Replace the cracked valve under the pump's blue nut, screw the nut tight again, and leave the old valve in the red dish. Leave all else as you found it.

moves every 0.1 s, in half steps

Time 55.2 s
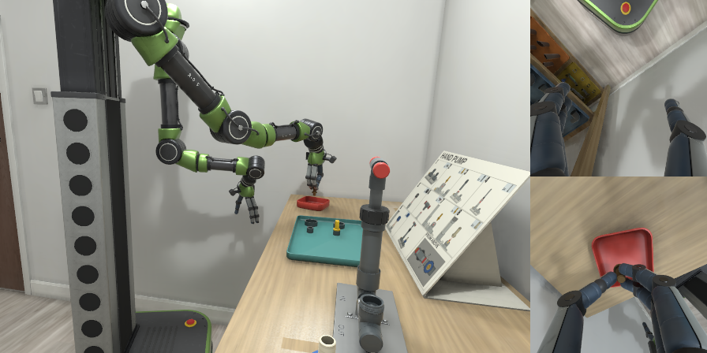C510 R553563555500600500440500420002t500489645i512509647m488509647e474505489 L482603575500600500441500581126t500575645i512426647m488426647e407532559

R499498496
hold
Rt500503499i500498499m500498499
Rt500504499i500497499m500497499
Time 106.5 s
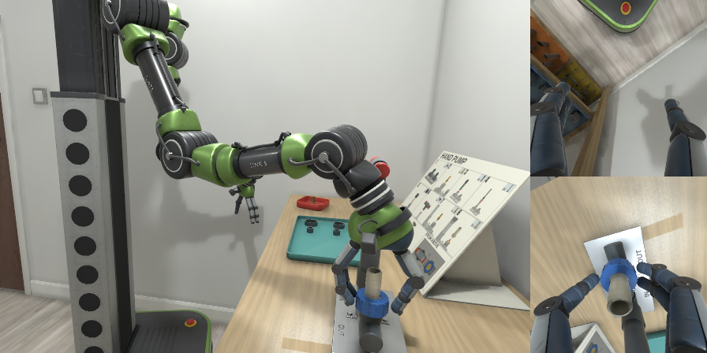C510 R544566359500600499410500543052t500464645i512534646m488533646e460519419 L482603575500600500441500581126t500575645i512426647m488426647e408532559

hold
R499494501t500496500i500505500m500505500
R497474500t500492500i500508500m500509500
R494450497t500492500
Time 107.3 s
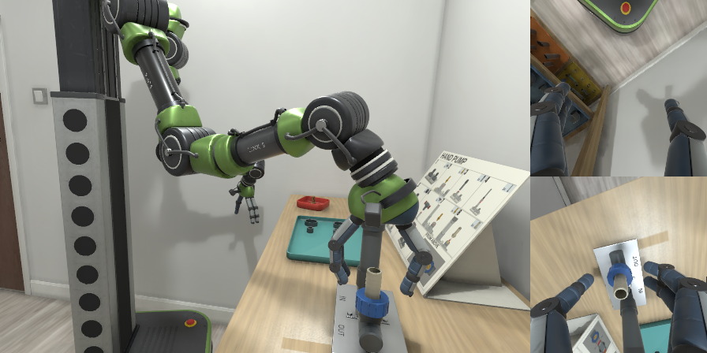C510 R541553352499600500408500538069t500456645i512542646m488542646e461517415 L482603575500600500441500581126t500575645i512426647m488426647e408532559

R459436408500482500500
R459440410500482500500
R464448422500484500500
R470458438500486500500
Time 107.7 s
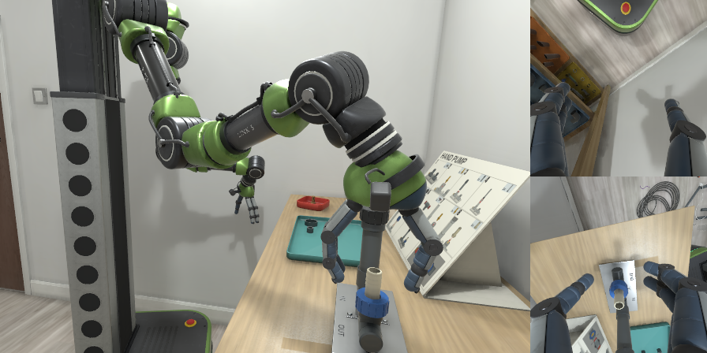C510 R535545338500600500404500529069t500456645i512542646m488543646e462511406 L482603575500600500441500581126t500575645i512426647m488426647e407532559

R481472461
hold
hold
hold
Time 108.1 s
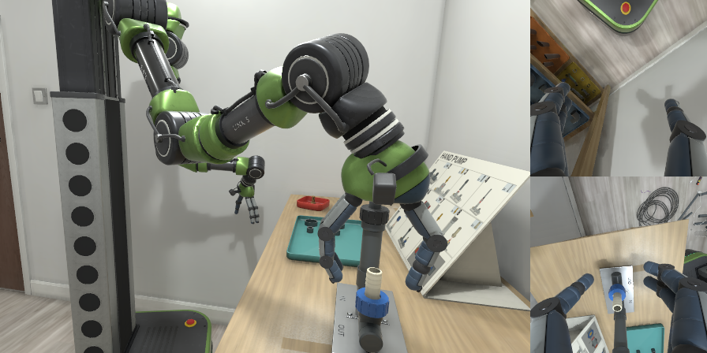C510 R533542334499600500404500527069t500456645i512542646m488543646e462509402 L482603575500600500441500581126t500575645i512426647m488426647e408532559

hold
hold
hold
hold
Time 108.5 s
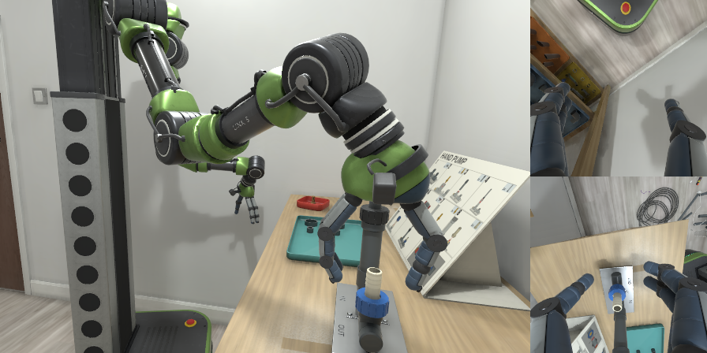C510 R533542334499600500404500527069t500456645i512542646m488543646e462509402 L482603575500600500441500581126t500575645i512426647m488426647e408532559

hold
hold
hold
hold
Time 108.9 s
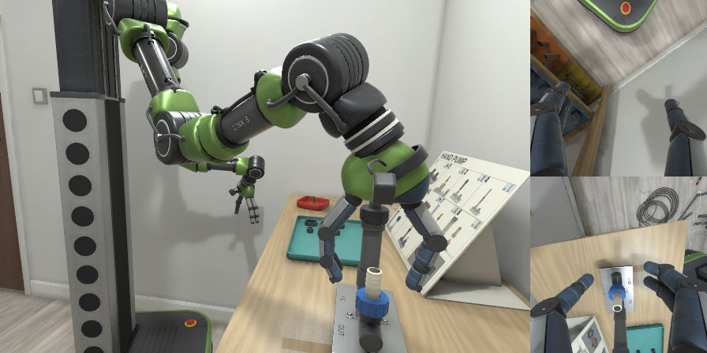C510 R533542334499600500404500527069t500456645i512542646m488543646e462509402 L482603575500600500441500581126t500575645i512426647m488426647e408532559

done
